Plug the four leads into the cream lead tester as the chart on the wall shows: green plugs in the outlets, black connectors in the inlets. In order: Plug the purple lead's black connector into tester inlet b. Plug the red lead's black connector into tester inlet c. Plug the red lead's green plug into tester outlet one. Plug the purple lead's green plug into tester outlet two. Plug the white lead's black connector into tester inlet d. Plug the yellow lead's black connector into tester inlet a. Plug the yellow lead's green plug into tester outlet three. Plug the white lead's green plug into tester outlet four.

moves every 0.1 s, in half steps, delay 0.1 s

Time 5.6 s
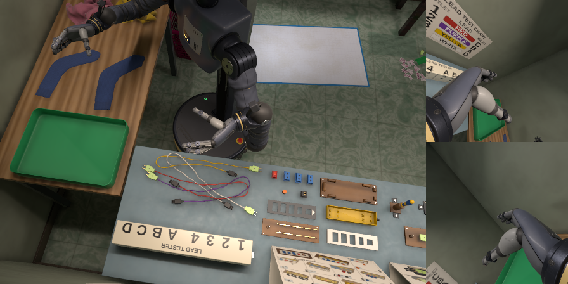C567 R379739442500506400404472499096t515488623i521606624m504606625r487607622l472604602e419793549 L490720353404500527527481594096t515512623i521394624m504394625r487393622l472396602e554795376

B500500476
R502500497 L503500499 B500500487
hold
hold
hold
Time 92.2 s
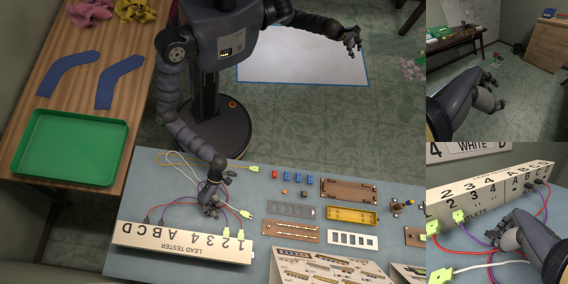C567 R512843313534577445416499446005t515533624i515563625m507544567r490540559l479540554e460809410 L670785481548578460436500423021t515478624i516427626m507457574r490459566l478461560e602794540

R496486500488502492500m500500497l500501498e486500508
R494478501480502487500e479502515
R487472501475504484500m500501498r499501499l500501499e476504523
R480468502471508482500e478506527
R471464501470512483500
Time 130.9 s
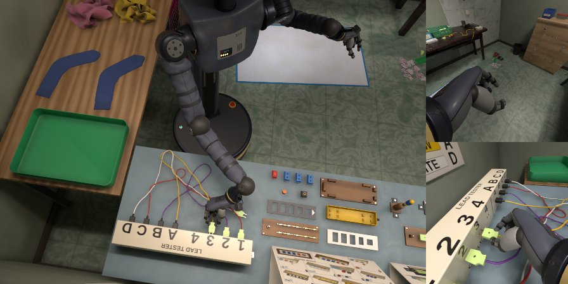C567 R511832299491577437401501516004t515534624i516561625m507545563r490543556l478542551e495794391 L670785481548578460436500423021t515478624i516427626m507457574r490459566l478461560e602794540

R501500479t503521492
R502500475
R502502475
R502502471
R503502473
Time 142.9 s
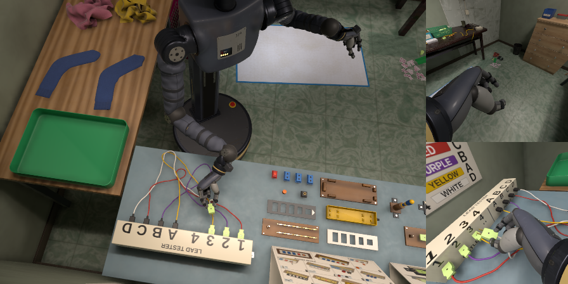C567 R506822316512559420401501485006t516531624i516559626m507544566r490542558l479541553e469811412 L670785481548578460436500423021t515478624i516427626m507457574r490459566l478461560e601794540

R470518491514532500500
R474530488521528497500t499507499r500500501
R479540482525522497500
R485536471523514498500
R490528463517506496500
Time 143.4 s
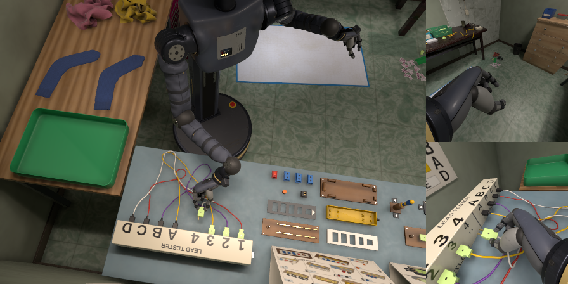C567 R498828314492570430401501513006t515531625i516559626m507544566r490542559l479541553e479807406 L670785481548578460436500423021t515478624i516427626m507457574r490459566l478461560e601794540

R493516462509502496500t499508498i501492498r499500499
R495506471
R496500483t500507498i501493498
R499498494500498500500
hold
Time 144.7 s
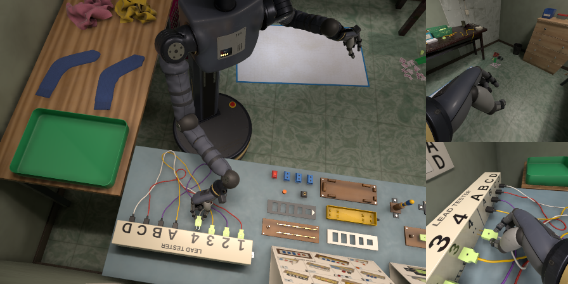C567 R496833306490577437401501516006t515531625i516559626m507544566r490542559l479541553e483803399 L670785481548578460436500423021t515478624i516427626m507457574r490459566l478461560e601794540

R496500488
R499500487
R498500489
R500498493
R499498494t501508498i501492497
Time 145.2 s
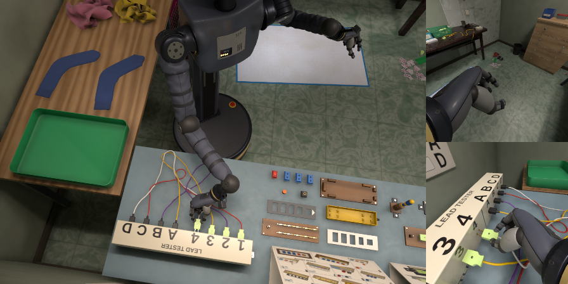C567 R495832303489579439401500517006t514531624i516559626m507544566r490542559l479541553e484801396 L670785481548578460436500423021t515478624i516427626m507457574r490459566l478461560e601794540

Rt502509498i502490497m500500499l500500499
Rt502510498i502489497m500501498r500501498l500501499
Rt502511497i502488496l500501498
Rt502512497i502487496m500501498r500501498
Rt502513496i502486495
Ri502487495
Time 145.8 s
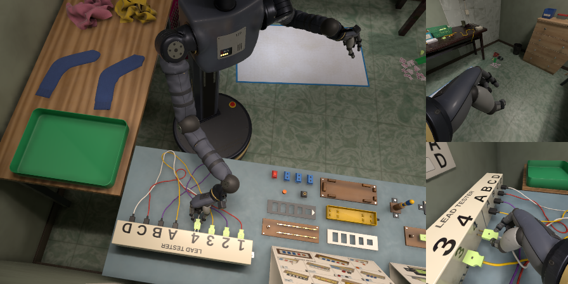C567 R495832302489579439401500517006t514531624i516559626m507545564r490543557l478542551e484801395 L670785481548578460436500423021t515478624i516427626m507457574r490459566l478461560e601794540

hold
R502500501
R502500508
R502502511
R501500513t502511497i502489497
R500500507t501507498i501493498
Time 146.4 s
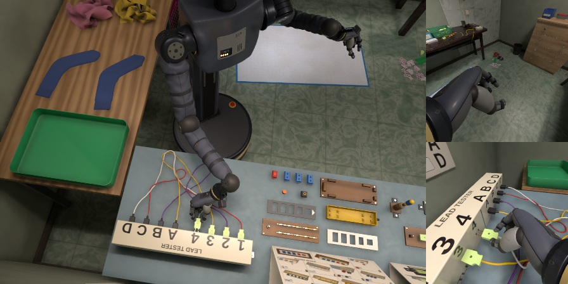C567 R495832304490579439401500517006t515531624i516559625m507545563r490543556l478542551e484801397 L670785481548578460436500423021t515478624i516427626m507457574r490459566l478461560e601794540

R500500500t501506498m500499501r500500501l500500501
R499500494t500506499i501493498m500499502
Rr500499502l501499502
Rm500500502
hold
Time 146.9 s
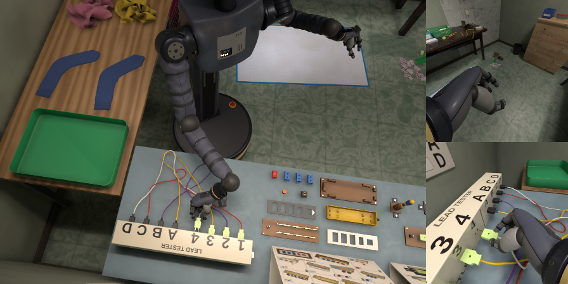C567 R496832304490579439401500517006t515530625i516559626m507544565r490542558l478541552e484802397 L670785481548578460436500423021t515478624i516427626m507457574r490459566l478461560e601794540

hold
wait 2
R498498499500498500500
R499498497
R499498494500498500500
R500500493
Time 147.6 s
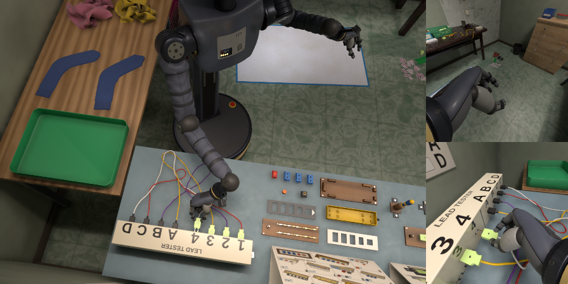C567 R495832304490579439401500516006t515530625i516559626m507544566r490542559l479541553e484802397 L670785481548578460436500423021t515478624i516427626m507457574r490459566l478461560e601794540

R498500492
R500500493
hold
hold
hold
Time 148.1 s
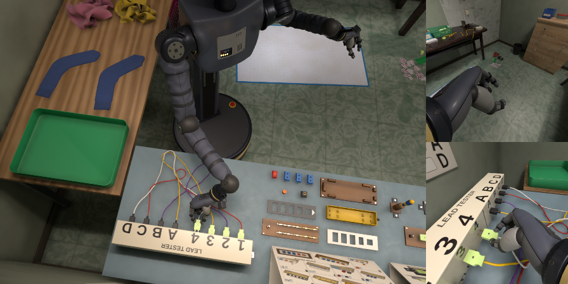C567 R495832302490579439401500515006t515530625i516559626m507544566r490542559l479541553e484801396 L670785481548578460436500423021t515478624i516427626m507457574r490459566l478461560e601794540

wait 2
R499500494t501511497i502490497
R498500489t501512496i502489496m500500499r500501499l500501499
R498500485m500500498r500501498
R498500480t501514496i502486495l500501498
R501500477t502515495i503483494m500501498
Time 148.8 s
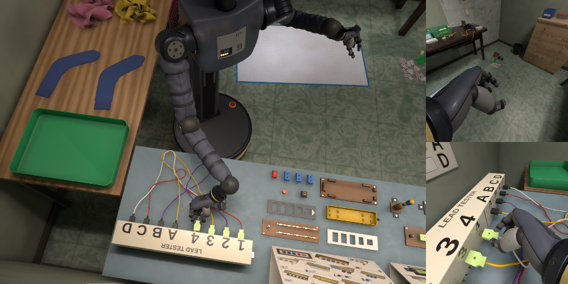C567 R495832300490579439401500515005t514532624i516559626m507544565r490543557l478542552e484800395 L670785481548578460436500423021t515478624i516427626m507457574r490459566l478461560e601794540

R502502478t502518495i503481493
R503500476t504519494i504480492r500501499
R504500472t504521493i504477491
R504502467t504522492i505476490
R506502468
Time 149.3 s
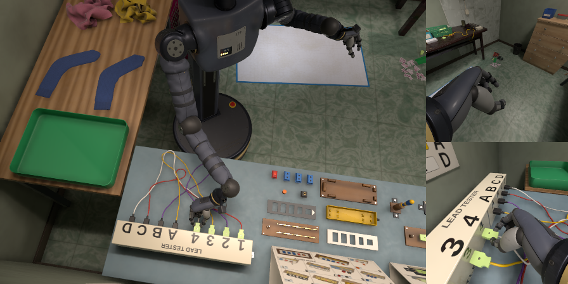C567 R495832299489579440401499517005t515533624i518560626m507545563r490543556l478542551e486798392 L670785482548578460436500423021t515478624i516427626m507457574r490459566l478461560e601794540

R504500467498496499500 L500500496
R504502472
hold
hold
R500502481t502511497i502486496
R499502487t500499500i500499500
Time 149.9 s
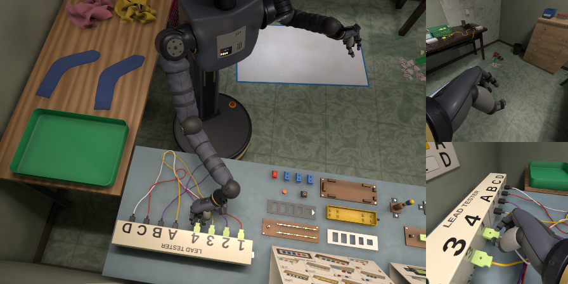C567 R496832298489580441401499517004t513535624i515562626m507545563r490543556l478542551e487796391 L670785482548578460436500423021t515478624i516427626m507457574r490459566l478461560e601794540

R498502492t500498500i500501500e486504500
R496498495498498499500t500497500i500502500 L500500493
R497486501t500497500i499503500
R499468509t501492500i500507499m500500502r500499502l500499501
R502442523500496500500t502489500i500510498m500498506r500498506l500500503
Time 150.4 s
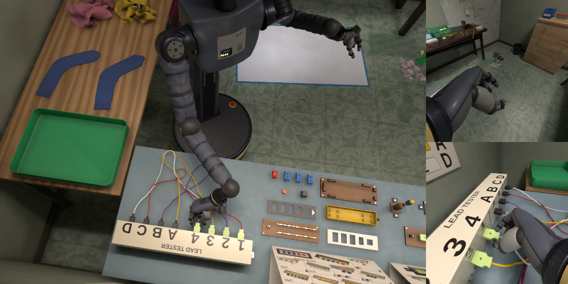C567 R495831298490579440401500516010t512531624i515566626m507545563r490543556l478542551e485798392 L670785481548578460436500423021t515478624i516427626m507457574r490459566l478461560e601794540

R503422535500492500500t502492500i501507499m500499504r500499504l500499504
R503414544500486500500i500502500m499499507r500497504l501497504
R501418550500480500500m499500506r500498504l501498505
R502422556500474500500r500499505e457518520
R502426560500470500500
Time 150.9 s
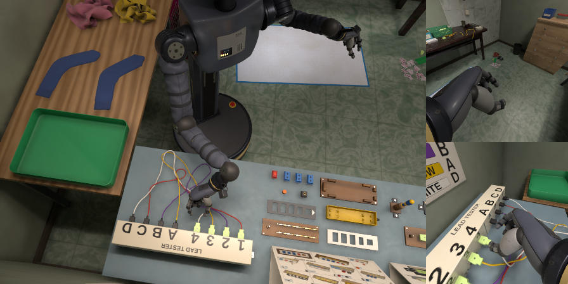C567 R496811308497579439400500505022t515521624i515573625m506544572r490540562l479539556e479802396 L670785481548578460436500423021t515478624i516427626m507457574r490459566l478461560e601794540

R503426562500466500500m500500501l500500502e471516524
R503426562500466500500e486516526
R503432559500470500500
R503440552499474502500e492506509
R501454536499480502500e505504508
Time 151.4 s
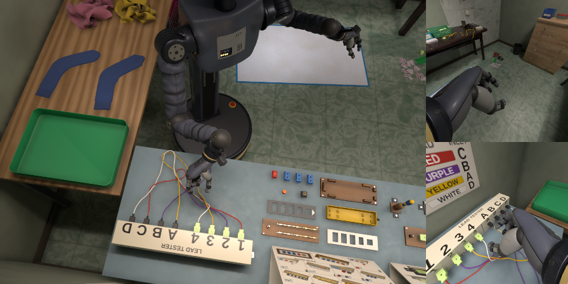C567 R498792324515579440403500476022t515521624i515573625m506543574r490540566l478539560e472806402 L670785481548578460436500423021t515478624i516427626m507457574r490459566l478461560e601794540

R502472523500488500500e513504509
R501488510500494500500e510502506
hold
R500500500
hold
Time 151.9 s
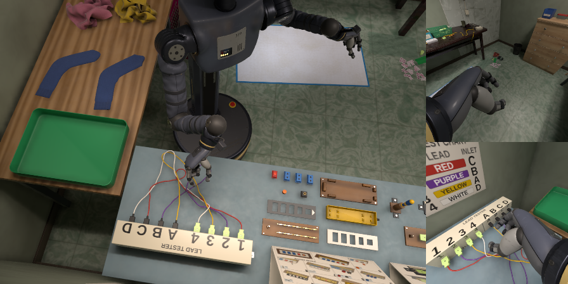C567 R498785330521579442406500466022t515521624i515573625m506543574r490540566l478539560e473807404 L670785481548578460436500423021t515478624i516427626m507457574r490459566l478461560e601794540

hold
hold
hold
hold
hold
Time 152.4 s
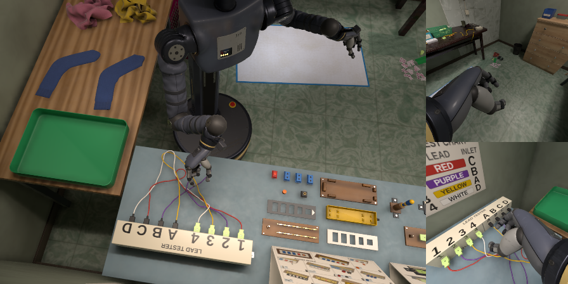C567 R499785330521579442406500466022t515521624i515573625m506543574r490540566l478539560e473807404 L670785481548578460436500423021t515478624i516427626m507457574r490459566l478461560e601794540

hold
